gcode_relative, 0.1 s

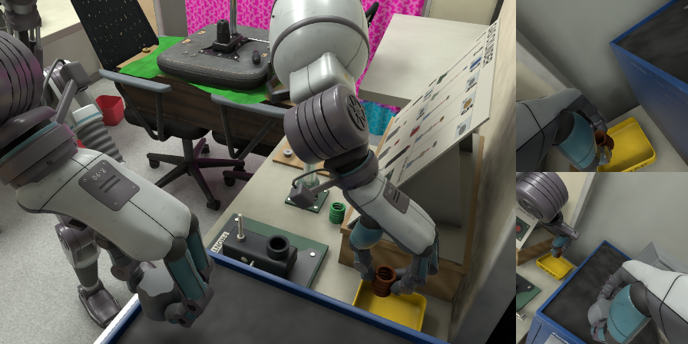R 831 -246 275, 1 0 -100, 94 33 1, 36, tips 21 30 153, 30 87 155, 5 85 154. L 961 36 135, -1 1 -100, -94 -34 1, 23, tips 21 -37 153, 30 -81 155, 6 -79 153. Base. Camera 1087 -371 637, -53 58 -62, 74 67 -1

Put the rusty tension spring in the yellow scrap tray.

T1 G91 G1 X0.0 Y0.0 Z0.0 A0.0 B0.0 C0.0 S20.7
T2 G91 G1 X2.9 Y0.4 Z-11.3 A0.1 B-0.2 C-0.6 S7.7
